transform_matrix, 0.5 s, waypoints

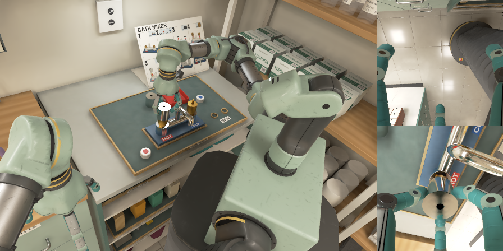R 435 -284 163, 0 0 -100, -79 62 0, 46, tips 0 -31 146, 26 15 146, -27 16 146. L 379 247 271, 0 0 -100, 0 -100 0, 142, tips 0 82 147, 71 -41 147, -71 -41 147. Base. Camera 115 401 818, 21 -69 -69, -90 -42 14
right matrix: -0.616 -0.787 0.002 0.435 -0.787 0.616 0.002 -0.284 -0.003 -0.001 -1.000 0.163; gripper: 0.046; thumb: 0.000 -0.031 0.146; index: 0.026 0.015 0.146; middle: -0.027 0.016 0.146
left matrix: 1.000 0.000 -0.001 0.379 0.000 -1.000 0.000 0.247 -0.001 0.000 -1.000 0.271; gripper: 0.142; thumb: 0.000 0.082 0.147; index: 0.071 -0.041 0.147; middle: -0.071 -0.041 0.147
base: 0.000 0.000 0.000

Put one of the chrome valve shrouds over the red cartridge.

right matrix: -0.617 -0.787 0.003 0.435 -0.787 0.617 0.002 -0.284 -0.003 -0.001 -1.000 0.148; gripper: 0.031; thumb: 0.000 -0.015 0.141; index: 0.006 0.004 0.137; middle: -0.006 0.005 0.137
left matrix: 1.000 0.000 0.000 0.379 0.000 -1.000 0.000 0.247 0.000 0.000 -1.000 0.271
